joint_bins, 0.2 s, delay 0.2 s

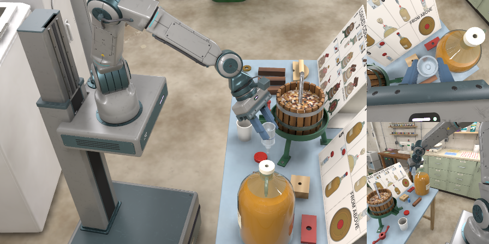R joints 57 23 49 111 126 -27 51, 604 -184 311, 53 -23 -81, -40 -92 0, 37. Torso joints 509. Camera 724 -1228 1296, -25 70 -66, 96 25 -9

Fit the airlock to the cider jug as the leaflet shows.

153 125 143 117 149 115 103 62 128
